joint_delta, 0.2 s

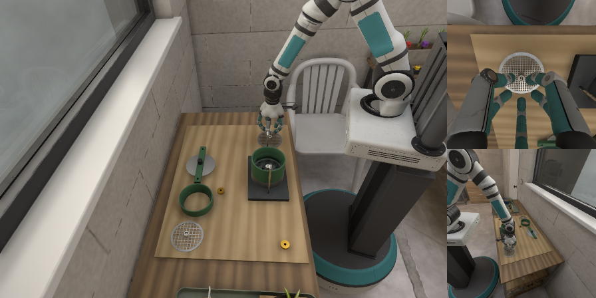R joints 2 28 128 0 24 -54, 461 -12 81, -1 0 -100, 62 79 0, 40, tips 0 -31 147, 25 -8 147, 15 21 147, -15 21 147, -26 -8 147. Torso joints 728. Base. Camera 299 939 903, 28 -65 -70, -94 -33 -6

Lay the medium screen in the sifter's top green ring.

R500527496499474501490t500504498i492503496m495493497r505493496l509503496
